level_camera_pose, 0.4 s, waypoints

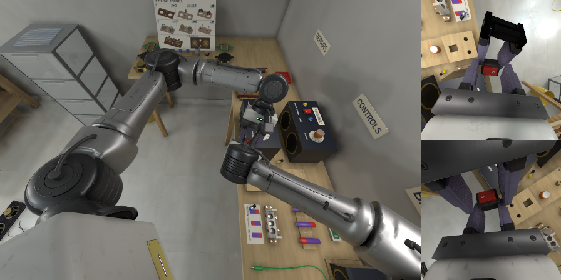R 117 459 233, 30 76 58, 89 0 -46, 28. L 130 436 260, -24 86 -44, -92 -7 38, 45. Base. Camera 653, 0 86 51, 100 0 0
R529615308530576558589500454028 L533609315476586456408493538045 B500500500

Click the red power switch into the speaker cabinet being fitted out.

R529615308530576558589500454000 L533609315476586456408494538000
